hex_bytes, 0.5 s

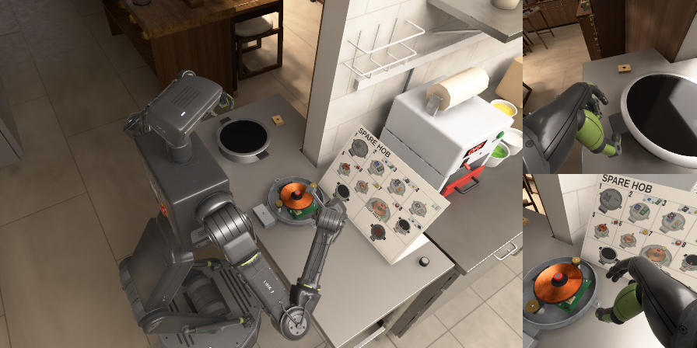R 233 1079 751, -28 88 37, 79 -1 61, 59, tips 15 9 125, 24 84 125, 7 84 125, -10 40 66, -22 39 59. L -142 1117 1304, 29 88 -37, -78 0 -62, 38, tips 14 -11 115, 15 -84 116, 6 -43 74, -10 -41 64, -21 -39 59. Base. Camera 1205, 2 76 65, 100 -2 0

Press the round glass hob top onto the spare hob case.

D308C2B3281A80F7EE6108008008008008008008008008008008008008008008007B67FB86780080080099280F7FE7FF80080080080080080080180D80C800800800800800800
